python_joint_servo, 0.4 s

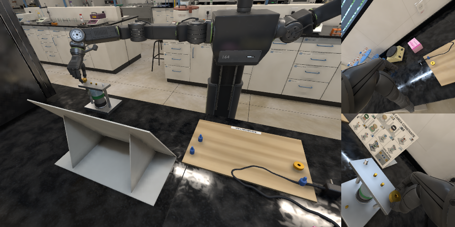R joints 89 103 -88 45 122 -72 -62, 256 -768 1063, 1 1 -100, 100 -2 1, 15, tips 10 19 105, 16 55 106, 6 38 58, -9 34 52, -18 34 47. L joints -6 117 29 121 99 -66 46, 444 290 1239, 0 0 -100, -100 0 0, 81, tips 13 10 103, 18 -89 104, 3 -90 105, -11 -90 102, -24 -88 86. Torso joints 772. Base. Camera 993 -233 1424, -79 -11 -60, -11 99 -5
right.servo_j([1.559, 1.800, -1.534, 0.780, 2.130, -1.261, -1.084])
right.gripper.move(0.015)
right.move_thumb(0.010, 0.019, 0.105)
right.move_index(0.016, 0.055, 0.106)
right.move_middle(0.006, 0.038, 0.058)
right.move_ring(-0.009, 0.034, 0.052)
right.move_little(-0.018, 0.034, 0.047)
left.servo_j([-0.101, 2.050, 0.511, 2.119, 1.732, -1.148, 0.803])
left.gripper.move(0.081)
left.move_thumb(0.013, 0.010, 0.103)
left.move_index(0.018, -0.089, 0.104)
left.move_middle(0.003, -0.090, 0.105)
left.move_ring(-0.011, -0.090, 0.102)
left.move_little(-0.024, -0.088, 0.086)
torso.move(0.772)
base.move(0.000, 0.000, 0.000)

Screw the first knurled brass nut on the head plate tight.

right.servo_j([1.558, 1.801, -1.533, 0.782, 2.129, -1.260, -1.082])
right.gripper.move(0.021)
right.move_thumb(0.013, 0.014, 0.105)
right.move_index(0.014, 0.059, 0.106)
right.move_middle(0.005, 0.038, 0.058)
right.move_ring(-0.009, 0.034, 0.051)
right.move_little(-0.018, 0.034, 0.046)
